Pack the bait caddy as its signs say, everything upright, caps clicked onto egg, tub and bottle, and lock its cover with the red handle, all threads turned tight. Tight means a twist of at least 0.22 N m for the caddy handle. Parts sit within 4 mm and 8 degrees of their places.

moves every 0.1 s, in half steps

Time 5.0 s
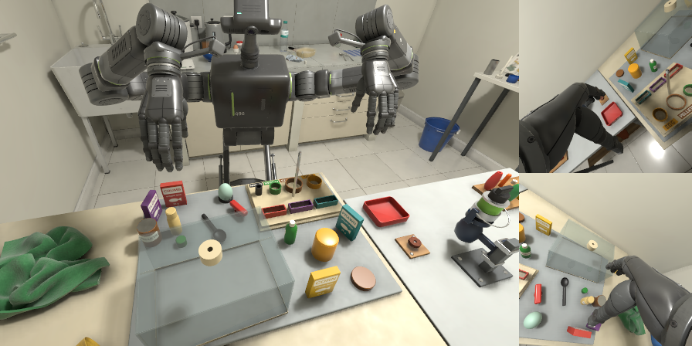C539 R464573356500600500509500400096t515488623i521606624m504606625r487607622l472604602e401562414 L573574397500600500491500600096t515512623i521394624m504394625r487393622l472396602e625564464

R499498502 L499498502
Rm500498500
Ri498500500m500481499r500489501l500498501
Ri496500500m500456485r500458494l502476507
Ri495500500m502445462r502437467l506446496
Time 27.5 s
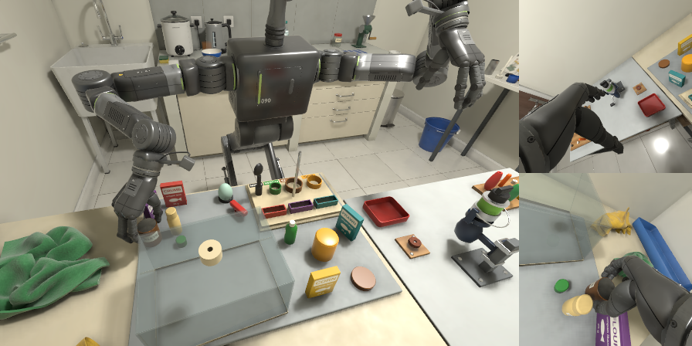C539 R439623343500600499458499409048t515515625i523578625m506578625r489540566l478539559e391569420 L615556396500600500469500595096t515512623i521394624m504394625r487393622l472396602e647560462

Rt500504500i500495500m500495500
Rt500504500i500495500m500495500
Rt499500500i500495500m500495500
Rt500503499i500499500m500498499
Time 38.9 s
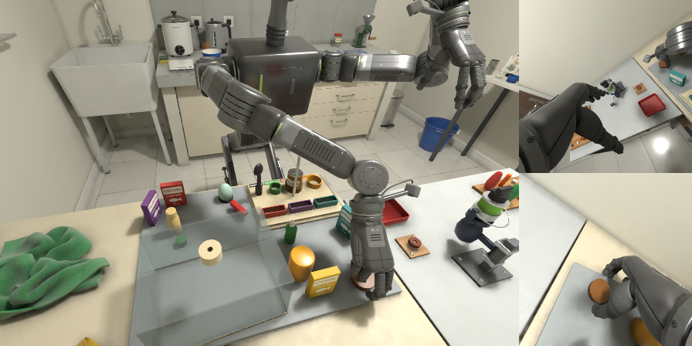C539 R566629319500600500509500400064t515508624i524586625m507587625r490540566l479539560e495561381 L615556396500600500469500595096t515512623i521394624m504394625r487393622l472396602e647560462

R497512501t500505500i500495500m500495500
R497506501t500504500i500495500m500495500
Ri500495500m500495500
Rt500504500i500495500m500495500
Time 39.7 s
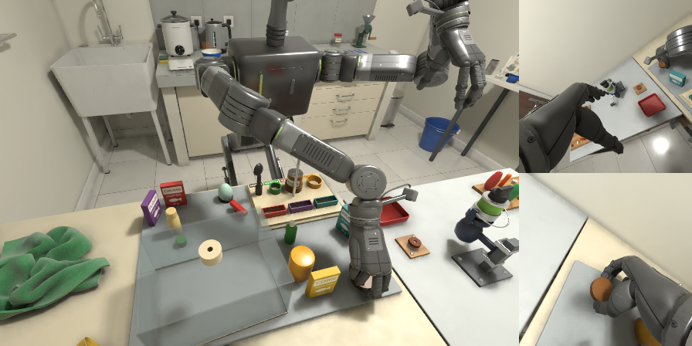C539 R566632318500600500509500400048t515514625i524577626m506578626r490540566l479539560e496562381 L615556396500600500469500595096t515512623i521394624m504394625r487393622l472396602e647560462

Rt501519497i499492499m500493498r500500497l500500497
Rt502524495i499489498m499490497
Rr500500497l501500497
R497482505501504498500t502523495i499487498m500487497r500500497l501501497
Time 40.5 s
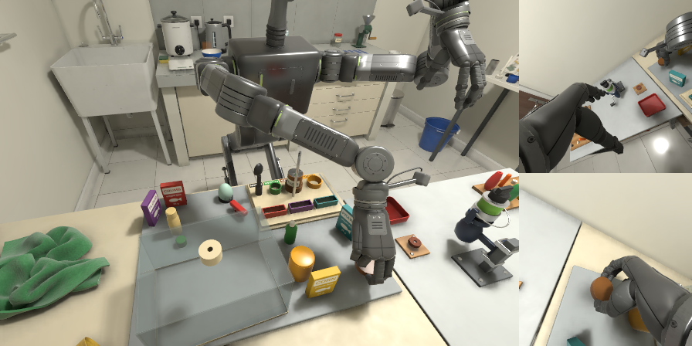C539 R567620323507600506496506400045t515517624i524576625m507577625r491540559l479540554e494556381 L615556396500600500469500595096t515512623i521394624m504394625r487393622l472396602e647560462

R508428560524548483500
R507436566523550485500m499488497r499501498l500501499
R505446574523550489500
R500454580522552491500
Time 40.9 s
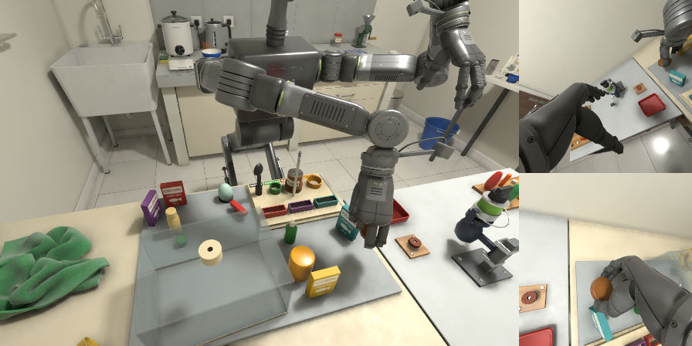C539 R569608336521596516465523409045t515517624i524576625m506577625r490541557l479541552e494548383 L615556396500600500469500595096t515512623i521394624m504394625r487393622l472396602e647560462

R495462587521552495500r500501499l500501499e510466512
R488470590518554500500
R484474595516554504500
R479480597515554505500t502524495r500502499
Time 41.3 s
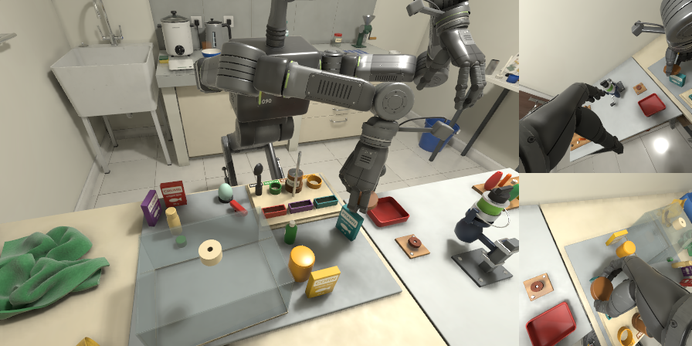C539 R568601353529594518436533431045t515517624i524576625m506577625r490542556l478541551e494541385 L615556396500600500469500595096t515512623i521394624m504394625r487393622l472396602e647560462

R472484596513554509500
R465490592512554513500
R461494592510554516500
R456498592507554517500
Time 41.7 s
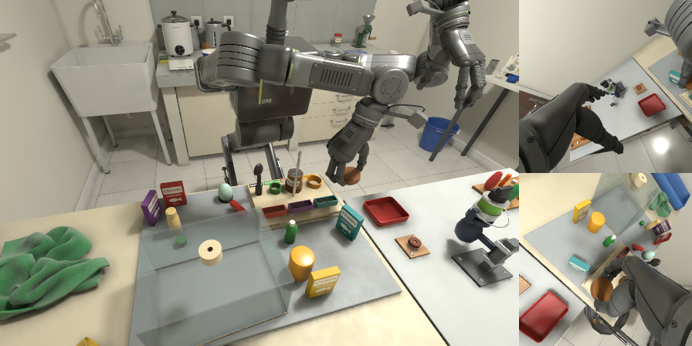C539 R562599372529595514413532462045t515517624i524576625m506577625r490543556l478542551e494537386 L615556396500600500469500595096t515512623i521394624m504394625r487393622l472396602e647560462

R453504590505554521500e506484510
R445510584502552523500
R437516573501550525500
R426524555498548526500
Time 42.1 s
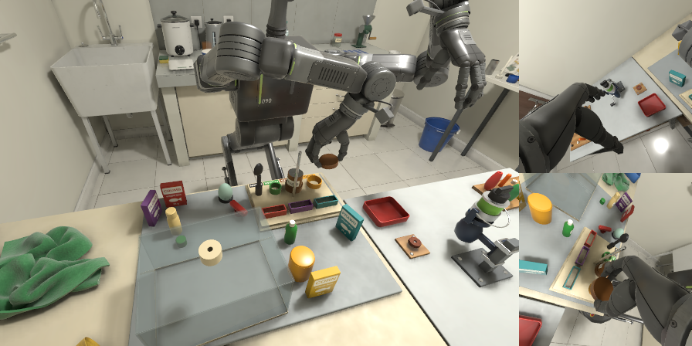C539 R552601388519598507402519495045t515517624i524576625m506577625r490543556l478542551e493534388 L615556396500600500469500595096t515512623i521394624m504394625r487393622l472396602e647560462

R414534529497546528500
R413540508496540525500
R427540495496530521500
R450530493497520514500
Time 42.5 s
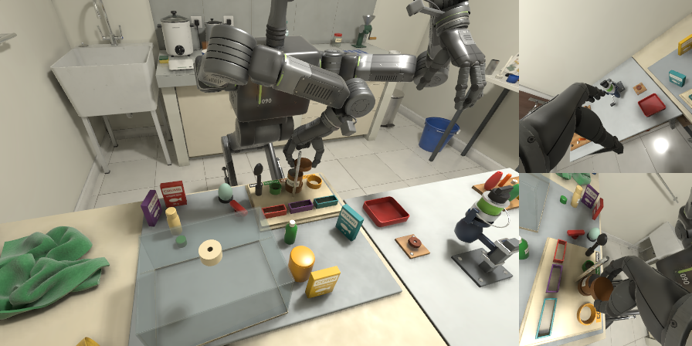C539 R536608391503600501402503522045t515517624i524576625m506577625r490543556l478542551e488536385 L615556396500600500469500595096t515512623i521394624m504394625r487393622l472396602e647560462

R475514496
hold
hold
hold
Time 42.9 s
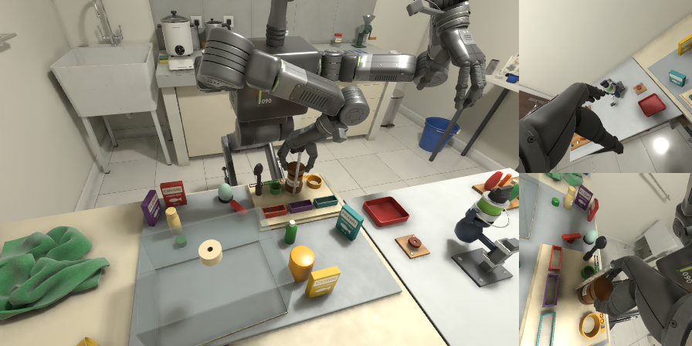C539 R533610390500600500403500526045t515517624i524576625m506577625r490543556l478542551e487537384 L615556396500600500469500595096t515512623i521394624m504394625r487393622l472396602e647560462

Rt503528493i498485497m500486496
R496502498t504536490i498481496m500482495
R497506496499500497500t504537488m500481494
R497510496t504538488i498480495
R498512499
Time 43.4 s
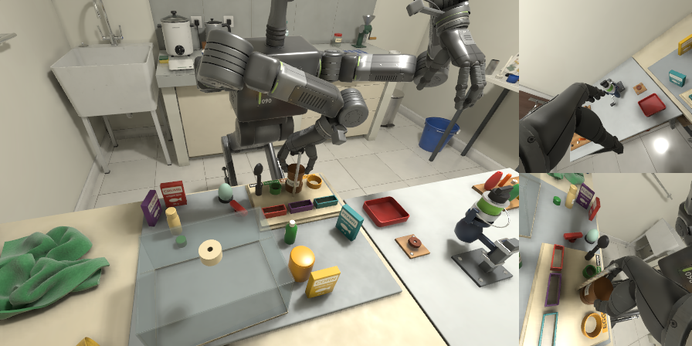C539 R533612389501600500403501526044t515517624i525575625m507576625r490543556l478542551e487537384 L615556396500600500469500595096t515512623i521394624m504394625r487393622l472396602e647560462

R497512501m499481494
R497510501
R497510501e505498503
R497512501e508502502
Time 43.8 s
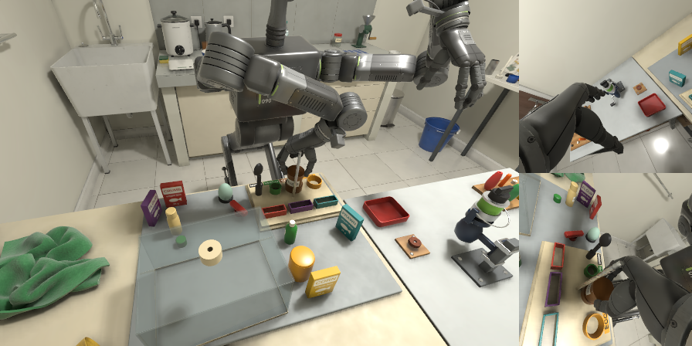C539 R533614389501600500403501526044t515517624i524575625m506576625r490543556l478542551e487538384 L615556396500600500469500595096t515512623i521394624m504394625r487393622l472396602e647560462

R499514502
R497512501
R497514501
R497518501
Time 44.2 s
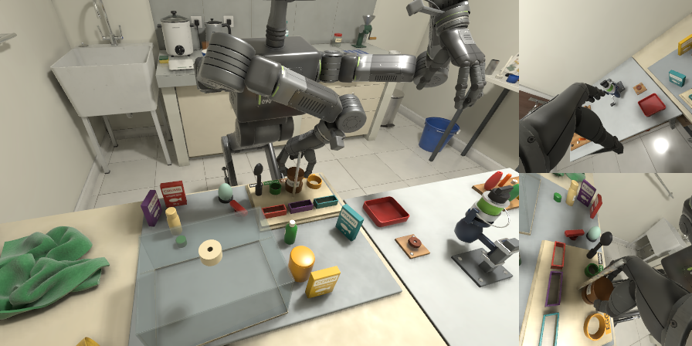C539 R533615389501600500403501526044t515517624i524575625m506576625r490543556l478542551e488539384 L615556396500600500469500595096t515512623i521394624m504394625r487393622l472396602e647560462

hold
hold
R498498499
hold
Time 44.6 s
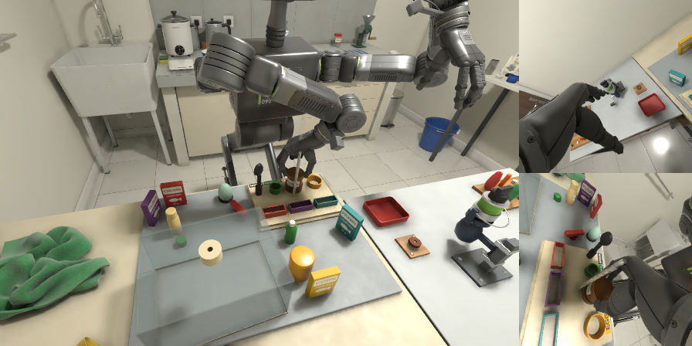C539 R533615389501600500403501526044t515516624i524575625m506576625r490543556l478542551e488539384 L615557396500600500469500595096t515512623i521394624m504394625r487393622l472396602e647560462

hold
hold
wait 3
R498500504t502530492i498486497m500486496
R498498504t501510498i499495499m500495499
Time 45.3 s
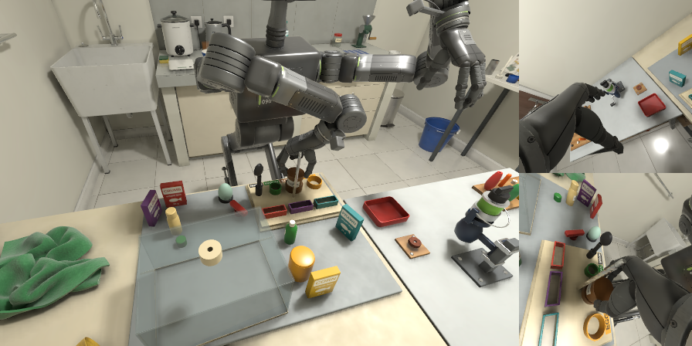C539 R533615389501600500403501526044t515516624i524575625m506576625r490543556l478542551e488539384 L615556396500600500469500595096t515512623i521394624m504394625r487393622l472396602e647560462

Rt500499500i500501500m500501500
R497496501t500499500i500501500
Rt500499500i500502500m500502500
R497494501t500499500i500502500m500502500
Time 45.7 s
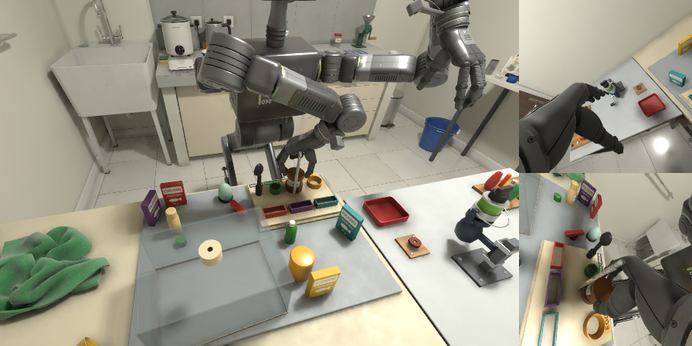C539 R533615389501600500403501526049t515513624i524577625m506578625r490543556l478542551e488538384 L615556396500600500469500595096t515512623i521394624m504394625r487393622l472396602e647560462

Rt500495500i500506500m500506500r500499501l500499501
R497494501t500491500i500510500m500510500r500499502l500499504
R496492503t500494500i500507500m500507500r500498506l500499503
R491476509500504500500m500503500r500499504l501499506
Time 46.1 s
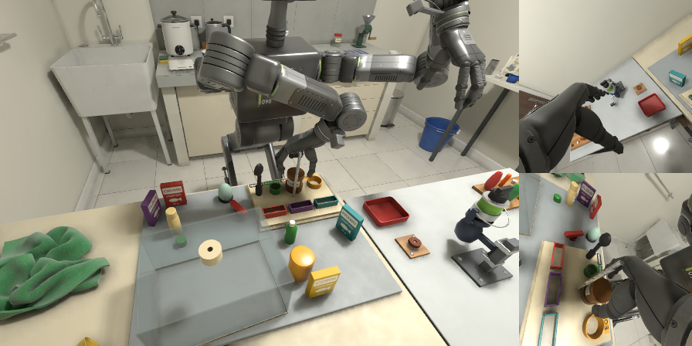C539 R533614390501600500403501526065t515506624i524586625m506587625r490541560l478540554e487538384 L615556396500600500469500595096t515512623i521394624m504394625r487393622l472396602e647560462

R480458517500510500500t500504500i499497500m500497500r500498508l501499506
R460456531500522500500t500506500m500498500r500499505l501499504
R442468540500534500500t501518499i499491500m500492499r500500502l501500500
R430482541500540500500t500503500i500498500m500499500r500500501l500500501
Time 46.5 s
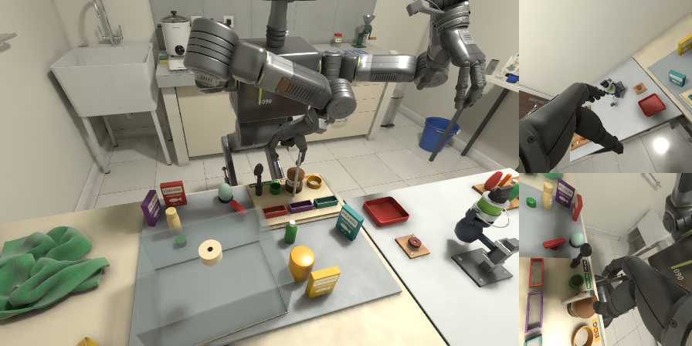C539 R525607396501600500409501542048t515517624i523580625m506582625r490540565l479539559e480533384 L615556396500600500469500595096t515512623i521394624m504394625r487393622l472396602e647560462

R428492533502540501500t500497500i500501500m500499500l500500501
R426496528502540501500m500502501
R426500523502542501500t500496500e418486504
R425500521500542500500e414492506
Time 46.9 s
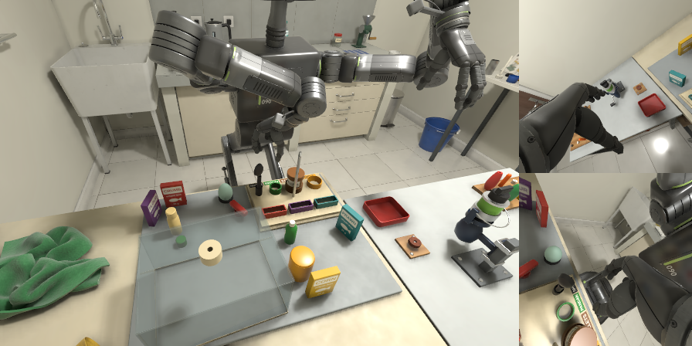C539 R511606401501600500424501565057t515511624i523582625m506583625r490540566l479539560e464530384 L615556396500600500469500595096t515512623i521394624m504394625r487393622l472396602e647560462

R425502516500540500500e411498509
R428504506502540501500e410504511
R433506496502540501500e413510513
R440510477500540500500e420516514
